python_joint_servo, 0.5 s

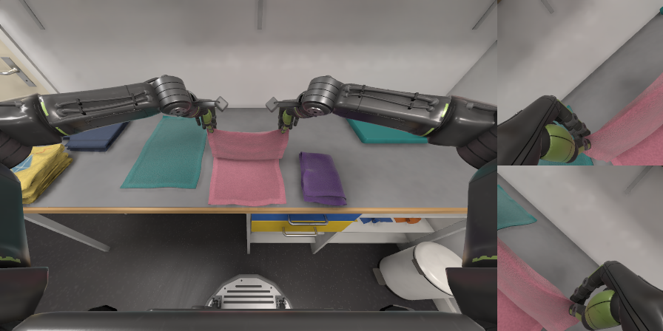R joints 100 40 -97 102 57 -62 64, 582 -121 1001, 16 3 -99, 98 15 16, 0, tips 16 38 125, 22 52 126, 9 52 126, -13 47 122, -27 49 109. L joints 102 41 -99 103 58 -61 64, 582 128 1003, 16 -3 -99, -98 15 -16, 0, tips 16 -38 125, 22 -53 126, 6 -53 127, -12 -47 122, -28 -48 109. Torso joints 385. Base. Head 0 49. Camera 102 0 1351, 66 0 -75, 0 -100 0
right.servo_j([1.750, 0.693, -1.691, 1.782, 1.002, -1.088, 1.114])
right.gripper.move(0.000)
right.move_thumb(0.016, 0.038, 0.125)
right.move_index(0.022, 0.052, 0.126)
right.move_middle(0.009, 0.052, 0.126)
right.move_ring(-0.013, 0.047, 0.122)
right.move_little(-0.027, 0.049, 0.109)
left.servo_j([1.780, 0.711, -1.726, 1.789, 1.012, -1.065, 1.122])
left.gripper.move(0.000)
left.move_thumb(0.016, -0.038, 0.125)
left.move_index(0.022, -0.053, 0.126)
left.move_middle(0.006, -0.053, 0.127)
left.move_ring(-0.012, -0.047, 0.122)
left.move_little(-0.028, -0.048, 0.109)
torso.move(0.385)
base.move(0.000, 0.000, 0.000)
head.move(-0.001, 0.849)

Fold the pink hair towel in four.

right.servo_j([1.730, 0.709, -1.697, 1.834, 0.951, -1.095, 1.162])
right.move_thumb(0.022, 0.083, 0.096)
right.move_index(0.018, 0.026, 0.112)
right.move_middle(0.005, 0.038, 0.118)
right.move_ring(-0.013, 0.048, 0.122)
left.servo_j([1.761, 0.734, -1.733, 1.843, 0.961, -1.069, 1.166])
left.move_thumb(0.022, -0.085, 0.096)
left.move_index(0.017, -0.024, 0.111)
left.move_middle(0.005, -0.038, 0.118)
left.move_little(-0.028, -0.049, 0.109)
head.move(0.001, 0.849)
